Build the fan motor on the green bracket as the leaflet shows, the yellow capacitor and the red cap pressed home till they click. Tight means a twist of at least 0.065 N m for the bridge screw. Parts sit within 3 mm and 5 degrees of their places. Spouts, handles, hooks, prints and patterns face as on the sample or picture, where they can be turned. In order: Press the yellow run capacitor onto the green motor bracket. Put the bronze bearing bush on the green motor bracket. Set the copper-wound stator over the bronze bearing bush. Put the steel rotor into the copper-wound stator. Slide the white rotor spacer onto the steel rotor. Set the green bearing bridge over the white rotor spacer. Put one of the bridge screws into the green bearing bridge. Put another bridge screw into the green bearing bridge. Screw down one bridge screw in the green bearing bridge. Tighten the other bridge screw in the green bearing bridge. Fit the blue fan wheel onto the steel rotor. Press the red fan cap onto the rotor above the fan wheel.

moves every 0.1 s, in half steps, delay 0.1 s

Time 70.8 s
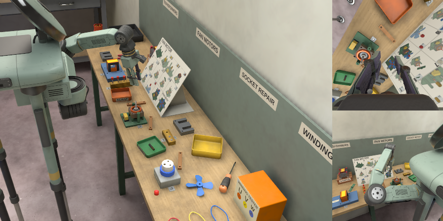C535 R472711622523597509544481588034e379685639

R497508611515478476500
R495510612513478477500
R494514610509478483500
R494516610506478488500
R494520610499478498500
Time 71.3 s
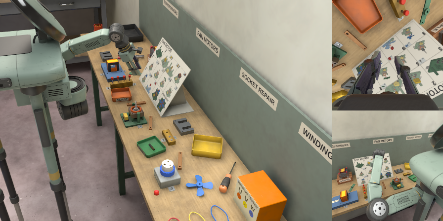C535 R470714652537590524521467592034e366697636

R493522606492478509500
R495526605487478515500
R495530605485478517500
R493534606483478518500
R493536603482478519500
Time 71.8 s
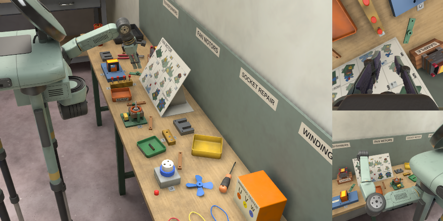C535 R468720680524595520505478598034e373696639

R494540600482478519500
R494546598482478519500
R495558589482478516500
R495566576484478515500
R498564547490484513500
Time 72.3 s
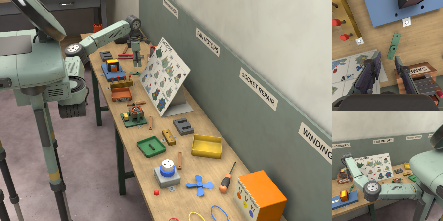C535 R466733705506600504487497599034e394694645

R501554517494492509500
R501532502
R500512500
R500500500501500502500
hold
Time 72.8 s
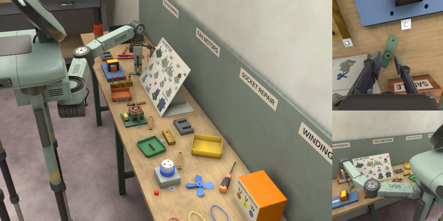C535 R466742709500600500482500598034e403698646

hold
R501512502
R500524503
R500526503
R500520500
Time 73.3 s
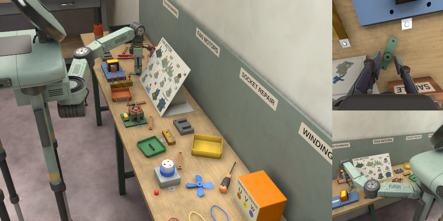C535 R466745709500600500482500598034e403699646

R500518500
R500516500
R500510500
hold
hold
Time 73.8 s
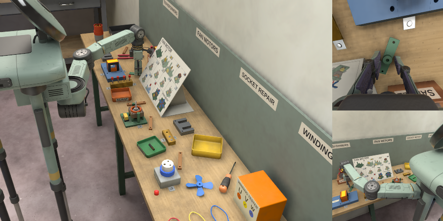C535 R466749709500600500482500598034e403701646

R500500500500500500466
hold
hold
hold
hold
hold
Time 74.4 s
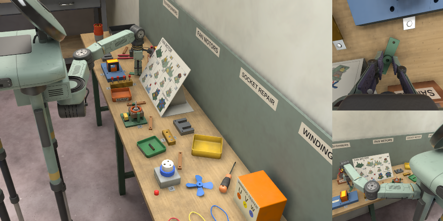C535 R466749709500600500482500598021e403701646

hold
hold
hold
hold
R500468500
R500436500
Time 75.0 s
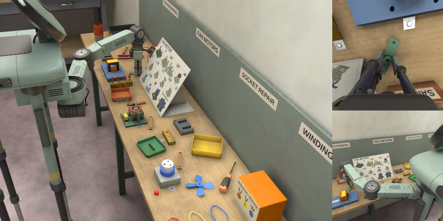C535 R466749709500600500482500598021e403701646

R500406500
R500396497500502500500
R503392488504508495500
R502398473510514490500
R502414443515520486500e425460484
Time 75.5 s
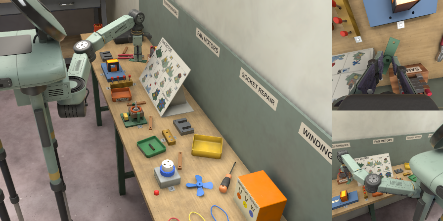C535 R466723708502600502486498599021e405689645

R506436415515526486500e406468479
R508458398515528486500
R508472396513526485500
R507482391515526483500
R508486388515526483500
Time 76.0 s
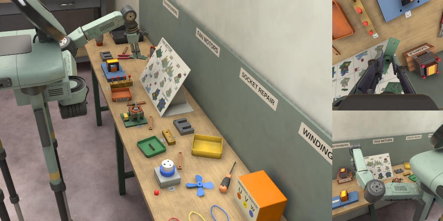C535 R468709684517597516507483598021e383683640

R509492387513526485500
R509496390512526486500
R509498390508528491500
R508500386505528496500
R508504386499526506500
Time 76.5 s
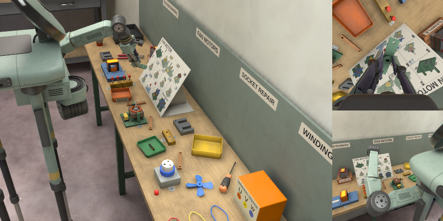C535 R470707654533592522528469591021e367687634

R507508387495526514500
R507512384492528519500
R507514384489528521500
R507516387488526524500
R506518390489526526500
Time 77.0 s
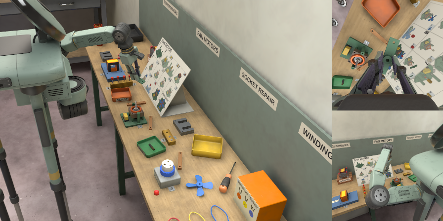C535 R471710623523597510553479582021e373682636

R506524390489528526500
R505530395491528527500
R505534421494526522500
R504532449497524515500
R502520476496516508500
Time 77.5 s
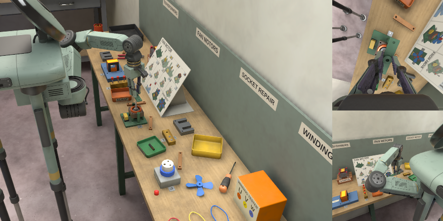C535 R472718598502600502574497567021e391674639

hold
hold
hold
R500504500
R500510500500498500500
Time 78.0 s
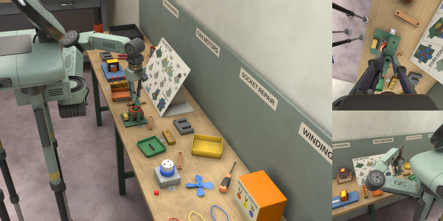C535 R472719597500600500577500564021e395675640

R500510500
R500510500
R500516500
R500524500
R500526500
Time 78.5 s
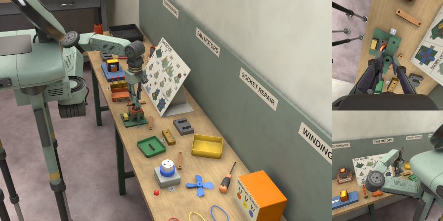C535 R472723597500600500576500564021e395676640

R499526498
R500526500
R500526500
R500524500
R500520500
